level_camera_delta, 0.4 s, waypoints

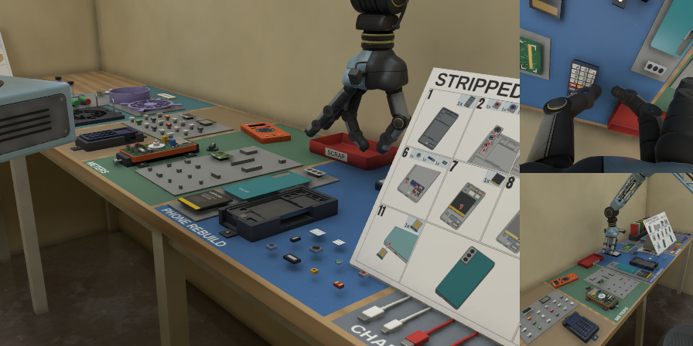R 212 302 1089, 0 100 -1, -80 0 60, 16, tips 0 -21 176, 30 122 159, 0 19 178, -30 124 157. Camera 390, -1 32 95, 100 2 0

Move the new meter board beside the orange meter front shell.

R576514356500532500501t500500500i500503497m500500500r500500500
